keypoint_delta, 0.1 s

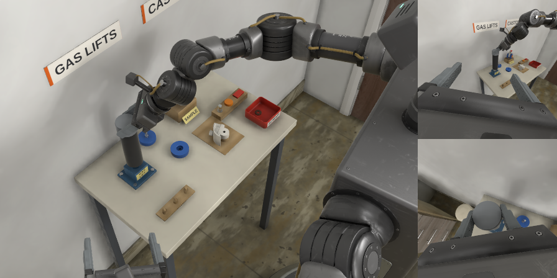R -230 949 813, -71 70 6, 8 0 100, 55. L -172 812 401, -27 20 94, 94 26 22, 110. Camera 1179, -1 78 63, 100 1 0

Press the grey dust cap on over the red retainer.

R501497500498500479502500521 L501500500
